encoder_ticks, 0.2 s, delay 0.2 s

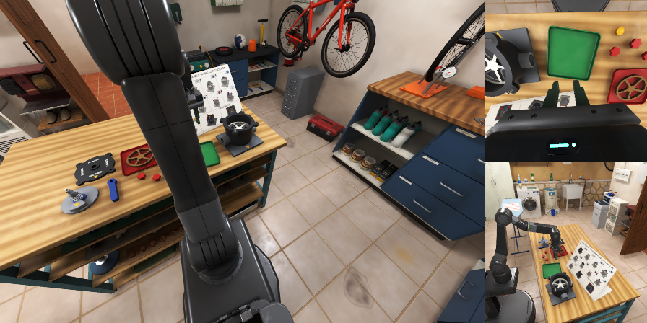R joints -3 25 79 0 76 -11, 536 -45 179, 0 -1 -100, -23 97 -1, 28. Torso joints 386. Base. Camera -95 -28 586, 62 -24 -74, -36 -93 0
2018,2330,2948,2044,2913,1928,28,386,0,0,2048

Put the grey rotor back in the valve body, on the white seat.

1877,2307,2989,2047,2894,2067,28,386,0,0,2048
